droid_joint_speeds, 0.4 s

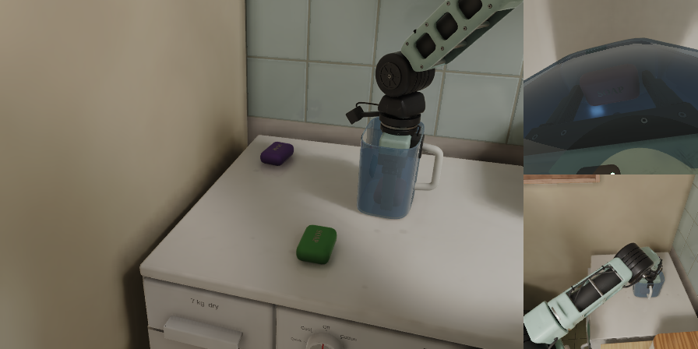R joints -5 76 18 64 -25 43 -31, 831 32 19, 0 0 -100, 86 -51 0, 94. Torso joints 841. Camera 19 410 473, 89 -15 -44, -17 -99 0

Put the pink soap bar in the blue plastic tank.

[0.01, -0.09, 0.01, 0.07, 0.01, 0.03, 0.00, 0.14, 0.000]
